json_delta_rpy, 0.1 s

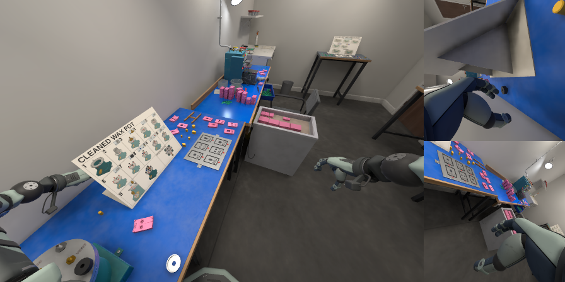R 443 -363 1027, 0 -1 -100, 98 17 0, 65, tips 13 1 105, 20 78 106, 6 78 106, -8 34 56. L 457 600 885, 51 35 -78, -64 77 -7, 44, tips 13 -11 105, 20 -68 105, 5 -68 105, -9 -34 56. Base. Camera 136 8 1451, 74 6 -67, 8 -100 0

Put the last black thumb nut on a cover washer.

{"left": {"position": {"x": 14.3, "y": -3.2, "z": -5.3}, "grip": 0.54}}
